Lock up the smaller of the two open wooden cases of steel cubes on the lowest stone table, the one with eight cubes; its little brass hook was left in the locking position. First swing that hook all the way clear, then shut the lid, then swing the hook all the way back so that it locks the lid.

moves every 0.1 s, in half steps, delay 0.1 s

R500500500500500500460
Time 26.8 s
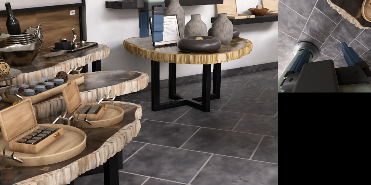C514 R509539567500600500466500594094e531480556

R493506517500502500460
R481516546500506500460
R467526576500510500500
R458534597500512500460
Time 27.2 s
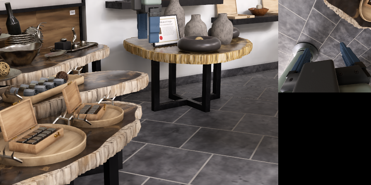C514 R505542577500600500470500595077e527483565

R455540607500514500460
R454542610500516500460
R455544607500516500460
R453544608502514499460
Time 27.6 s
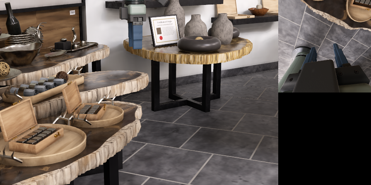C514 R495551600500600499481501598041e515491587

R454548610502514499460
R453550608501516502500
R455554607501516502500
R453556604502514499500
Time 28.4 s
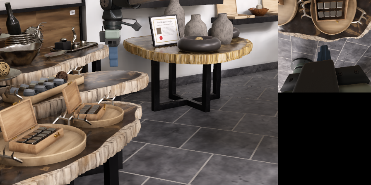C514 R475577645500600500503500600000e493514629

R463584571500514500500
R471580552500512500500
R481564528502508499500
R489544513502504499500
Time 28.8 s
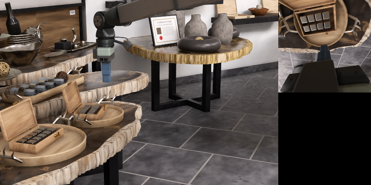C514 R468593657500600500512500599000e486529641

R495526503
R500508500501502502500
hold
R500498500
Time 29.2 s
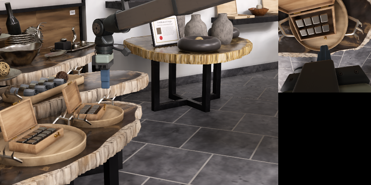C514 R468597657500600500514500599000e486533641

hold
hold
R503524496
R508546494
R509556495
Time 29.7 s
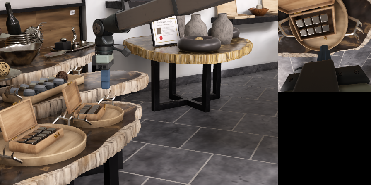C514 R468600657500600500514500599000e486537641

R510552497
R506544499
R504536503497500499500
R502526508
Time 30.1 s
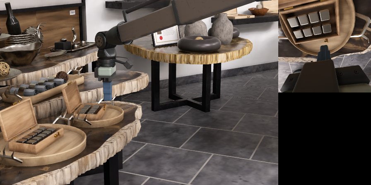C514 R470611656500600500514500599000e487546641

R503516514
R502510517
R503510519
R503512519
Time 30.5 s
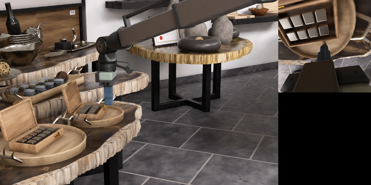C514 R470614659500600499514501599000e488548645

R502514517
R502516512
R502518508
hold
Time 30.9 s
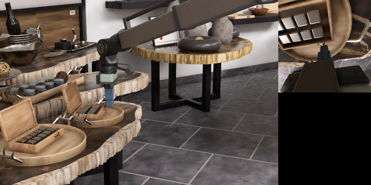C514 R471617663500600499514501599000e488552647

hold
R495480498500500496528
R488452495499500489500
R472428490499500485500
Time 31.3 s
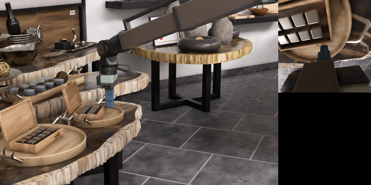C514 R470615663502600499514501599000e485547647

R456418485499500480500
R440418480498498479500
R430428478497500481500
R422440480497500481500
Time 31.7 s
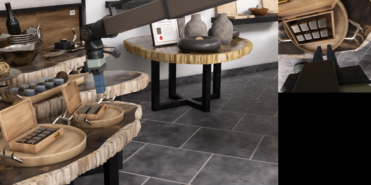C514 R460598659516599498513500599025e466533645

R413448480496500480500
R417466487497500481500
R427480493499500485500
R444492498499500489500
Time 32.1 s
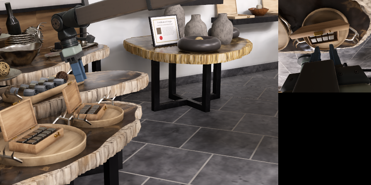C514 R442588656530595496514500599028e442528644

R467500502499500494500
R485502501
hold
R500500500500500500500
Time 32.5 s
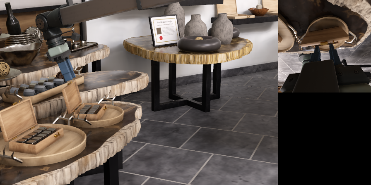C514 R435588656534594495514500599028e436528644

hold
R500502500
R504510500
R506518499
R504518500
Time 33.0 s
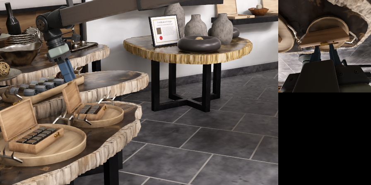C514 R436590655534594495514500599028e437530644

R503512501
hold
hold
R500500500500500500492
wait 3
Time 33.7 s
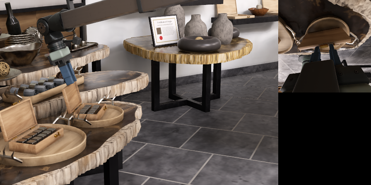C514 R436591656534594495514500599028e437531644

hold
hold
R503498501
R517496498499500503500
R534494496501500506500
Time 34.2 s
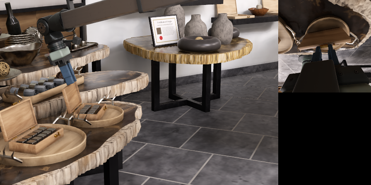C514 R437591656534594495514500599022e439531644

R553496493502500512500
R565502491501500515500
R576516490502500517500
R576530490503500519500
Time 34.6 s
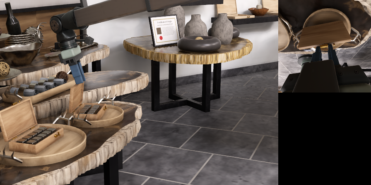C514 R449591654525597496514501599022e458530641

R570544491503500519500
R561554491502500517500
R550562492502500517500
R536564495501500515500
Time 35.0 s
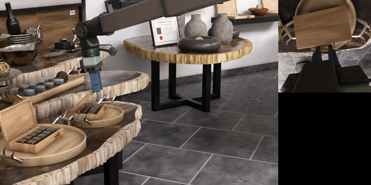C514 R464601652511599498514500599022e478539637

R523558497502500512500
R512546498503500510500
R506534499501500506500
R502522499500500504506
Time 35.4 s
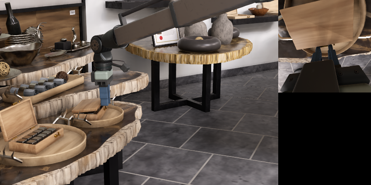C514 R468613651501600500514500599022e485548636

hold
R500502500
R500502500
hold
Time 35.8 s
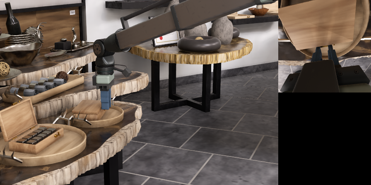C514 R468615651500600500514500599025e486549636

hold
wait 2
R509498500500498500500
R517498502500496500500
R519498519500494500500
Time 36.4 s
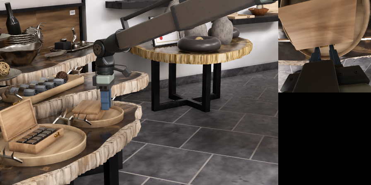C514 R470615651500600500513500599028e488549636

R514498536500492500500
R508500541500492500500
R503502537500492500500
R501504527
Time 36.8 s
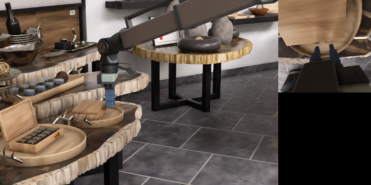C514 R472615658500600500507500600028e489549643

R499504516500498500500
hold
hold
R500500500
